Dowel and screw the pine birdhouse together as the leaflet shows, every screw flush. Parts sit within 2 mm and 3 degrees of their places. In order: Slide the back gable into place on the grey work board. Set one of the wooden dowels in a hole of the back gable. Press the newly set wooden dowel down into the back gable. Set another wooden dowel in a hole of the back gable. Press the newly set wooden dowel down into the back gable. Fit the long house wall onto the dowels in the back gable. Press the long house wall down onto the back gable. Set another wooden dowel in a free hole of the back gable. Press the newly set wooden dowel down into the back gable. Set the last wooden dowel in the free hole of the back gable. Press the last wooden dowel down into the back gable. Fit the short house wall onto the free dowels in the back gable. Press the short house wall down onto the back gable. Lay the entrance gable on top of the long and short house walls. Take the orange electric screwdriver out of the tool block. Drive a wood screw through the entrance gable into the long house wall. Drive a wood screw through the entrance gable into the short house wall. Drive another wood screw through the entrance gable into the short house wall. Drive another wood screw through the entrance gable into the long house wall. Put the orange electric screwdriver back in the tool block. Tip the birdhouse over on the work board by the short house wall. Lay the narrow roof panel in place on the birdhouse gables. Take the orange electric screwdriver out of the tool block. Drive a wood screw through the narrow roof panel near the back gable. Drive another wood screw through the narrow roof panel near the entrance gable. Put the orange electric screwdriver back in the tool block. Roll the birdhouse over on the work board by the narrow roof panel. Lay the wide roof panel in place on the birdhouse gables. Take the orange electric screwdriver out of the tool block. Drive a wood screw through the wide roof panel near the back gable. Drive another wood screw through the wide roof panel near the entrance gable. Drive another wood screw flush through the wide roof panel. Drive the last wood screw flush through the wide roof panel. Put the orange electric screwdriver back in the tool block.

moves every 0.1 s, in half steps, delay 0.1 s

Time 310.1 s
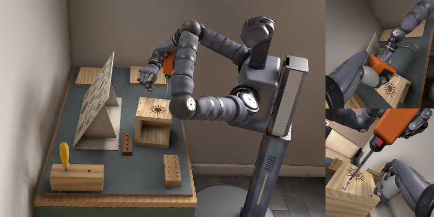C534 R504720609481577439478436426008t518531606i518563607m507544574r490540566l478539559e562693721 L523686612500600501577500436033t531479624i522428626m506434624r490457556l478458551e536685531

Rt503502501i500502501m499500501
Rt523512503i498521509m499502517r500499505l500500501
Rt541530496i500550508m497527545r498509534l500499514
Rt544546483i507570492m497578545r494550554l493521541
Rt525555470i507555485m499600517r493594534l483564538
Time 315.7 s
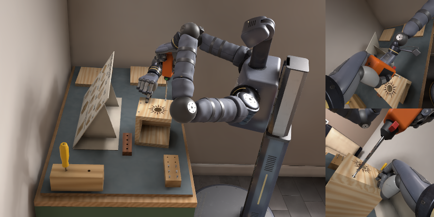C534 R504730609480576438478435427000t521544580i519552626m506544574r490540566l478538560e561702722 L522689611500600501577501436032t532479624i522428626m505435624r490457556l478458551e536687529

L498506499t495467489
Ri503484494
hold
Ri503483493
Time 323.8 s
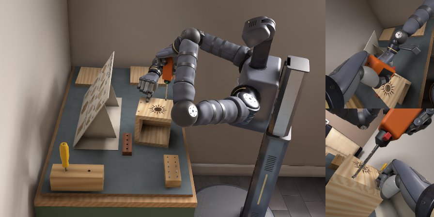C534 R505730609480576438478435427000t521544580i517547624m506544574r490540566l478538560e561701721 L523693611499600503578502437032t531479623i522428626m505435624r490457556l478458551e537690527

hold
L493534503
Ri501493497 L494536501
hold
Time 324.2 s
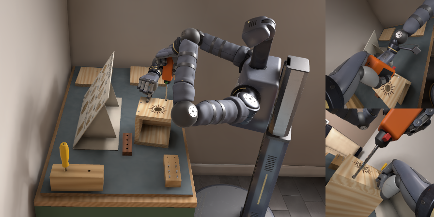C534 R505730609480576438478435427000t521544580i517547624m506544574r490540566l478538560e561701722 L523693611499600503578502437032t531479623i522428626m505435624r490457556l478458551e537690527

Ri500493497
Ri500494497 L493536500
hold
L494536501
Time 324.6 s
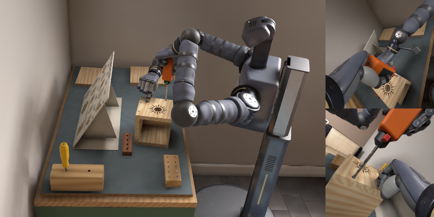C534 R505730609480576438478435427000t521544580i517547624m506544574r490540566l478538560e561701722 L523694611499600503578502438032t531479623i521428626m505435623r490457556l478458551e537690527

hold
hold
Ri500495498
L494536501
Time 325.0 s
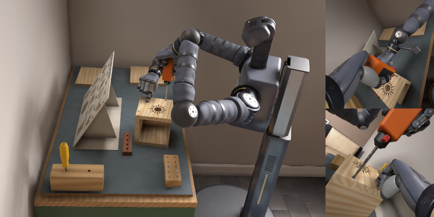C534 R505730609480576438478435427000t521544580i517547624m506544574r490540566l478538560e561701722 L523694611499600503578502438032t531479623i521428626m505435623r490457556l478458551e537691527

hold
Ri500496498 L493536500
Ri499496498
Ri499497498
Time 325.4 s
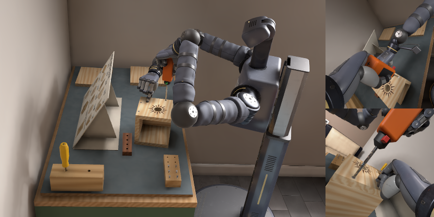C534 R505730609480576438478435427000t521544580i517547624m506544574r490540566l478538560e561701722 L523694611499600503578502438032t532479623i521428625m505435623r490457556l478458551e537691526

L494536501
Ri499498499
hold
Ri498499499
Ri498499499
R495522496i498500499
Ri498501500 L494538501
R495522496
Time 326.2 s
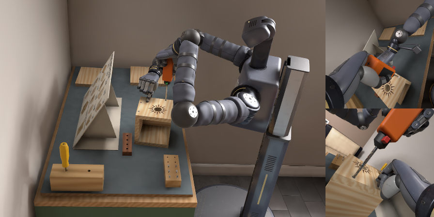C534 R505730609480576438478435427000t521544580i517548624m506544574r490540566l478538560e561701722 L523694611499600503578502438032t532479623i521428625m505435623r490457556l478458551e537691526

hold
Ri498501500 L493536500
hold
R494524495i497501500
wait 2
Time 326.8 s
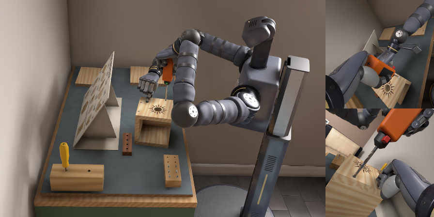C534 R505730609480576438478435427000t521544580i517550625m506544574r490540566l478538560e561702722 L523694611499600502578502438032t532479623i521428625m505435623r490457556l478458551e537691526

Ri498499499 L494520501
L497500500
L497480500
R496522495i498499499 L498460499
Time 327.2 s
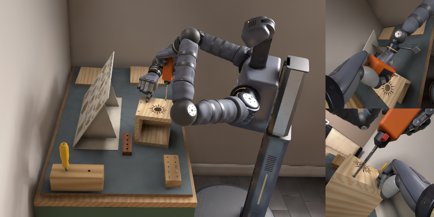C534 R505730609481576438478435427000t521544580i517550625m506544574r490540566l478538560e561702722 L523693611500600501578501437034t527479624i522427626m505433624r490457556l478458551e536690528

L500446497t496467489m500515494
Ri498500499 L498450499t499467489m500517493
L496470499t501467489
Ri498501499
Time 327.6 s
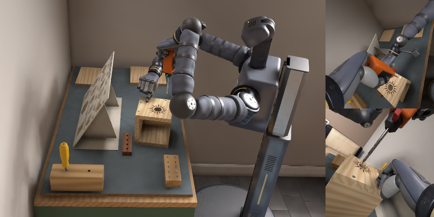C534 R505730609481576438478435427000t521544580i517549625m506544574r490540566l478538560e561701722 L524683611500600501577500436035t524479624i523427626m506431625r490457556l478458551e535685531

hold
Lt500466489
hold
Ri498501500 Lt500466489m499515494
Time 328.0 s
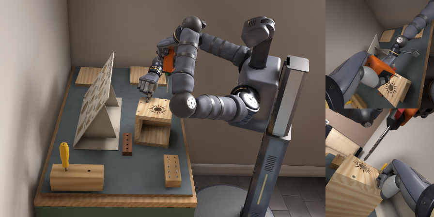C534 R505730609481576438478435427000t521544580i517549625m506544574r490540566l478538560e561701722 L524683611500600501577500436034t527479624i523428626m506432625r490457556l478458551e535684532

Ri497502500 L495502496
L491504496
Lt499467489i499520495
L492502497
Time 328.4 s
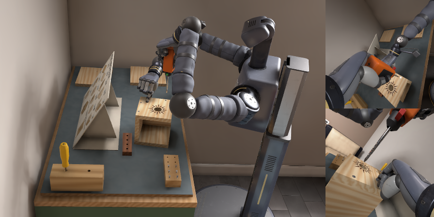C534 R505730609481576438478435427000t521544580i517550625m506544574r490540566l478538560e561701722 L523683611500600501577500436033t529479624i522427626m505433624r490457556l478458551e535684532

hold
hold
R496520495 L494500495t499467488i498520494
R496506495i497502500 L482504480500496500500
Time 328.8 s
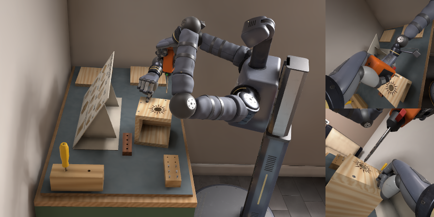C534 R505730609481576438478435427000t521544580i517550625m506544574r490540566l478538560e561701722 L523683611500600501577500436033t530479624i523428626m505434624r490457556l478458551e535685531

R497488498 L469508461500494500500
R497466508500502500500 L459514441500490500500
R497444525499506504500i498502500 L451516428500488500500
R480434535498520513500i499500500 L446516421500486500500e533530447
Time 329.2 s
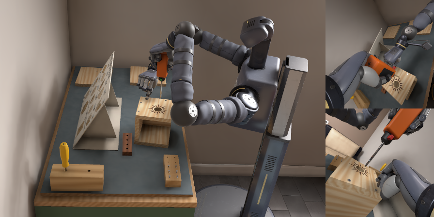C534 R504725610480576439477435427000t521544580i517549625m506544574r490540566l478538560e561698722 L515686601500600501581500441032t532478623i521428626m505435624r490457556l478458551e538688526

R456432537495534521500i500499500 L444516417500486500500
R443430541492542524500i500501500 L441518415499486502500
R444432543490546520500i500501500 L439520414499484502500
R451440554490548510500i500501500 L439518414500484500500
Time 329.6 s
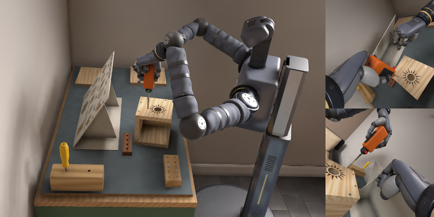C534 R493709620453569444469428437000t521544580i517548624m506544574r490540566l478538560e567687726 L502690582500600500586501450032t533478623i521428626m505435624r490457556l478458551e545695516

R460450562490550500500i500499500 L441518415500484500500
R468466571494550491500i500498499 L442516416500486503500
R475486576501550486500i500499500e550396465 L442516416500486503500
R488504578507548480500e556392449 L441518415499484502500t496468490i500519495
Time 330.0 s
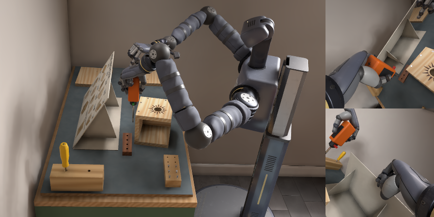C534 R484700635437567462448426457000t521544580i517547624m506544574r490540566l478538560e574671725 L488694563499600501592501460032t533478623i521428626m505435624r490457556l478458551e550700510

R500516579510546475500e560396435 L439518414499484502500
R513526581514542471500e560406427 L441518415499486502500
R525532578517538466500e558420426 L443518419500486500500
R539536565519530464500e554434425 L447514427500486500500
